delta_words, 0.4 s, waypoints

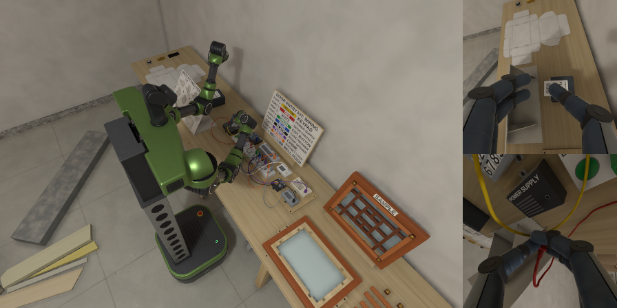R -3 1228 1237, -53 77 36, -11 36 -93, 0, tips 0 -7 144, 12 -3 142, -12 13 147. L -117 948 1522, -46 71 54, 88 28 38, 23, tips 0 20 146, 12 -20 147, -12 -19 147. Base. Camera 1360, 0 79 62, 100 0 0

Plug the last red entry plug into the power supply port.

R right 15 down 36 away 12 tipnear 8 cw 2 tipleft 5t500523485i500492495m500476489 L right 0 tipaway 0 open 1t500500500i500500500m500500500 B500500500
